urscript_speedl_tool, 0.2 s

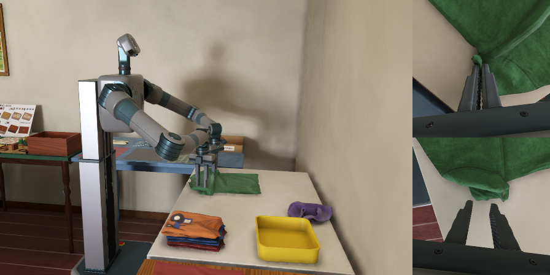R -12 631 1687, 0 100 0, 91 0 -42, 32. L 62 672 2060, 0 100 0, -66 0 -75, 4. Base. Camera 1472, 0 22 98, 100 -2 0

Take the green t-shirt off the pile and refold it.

speedl(in_tool([0.020, 0.012, 0.094, 0.01, 0.00, -0.43]), a=5) # right
rq_move(192) # right
speedl(in_tool([0.000, 0.000, 0.000, 0.00, 0.00, 0.00]), a=5) # left
rq_move(255) # left
set_base([0.000, 0.000, 0.00])
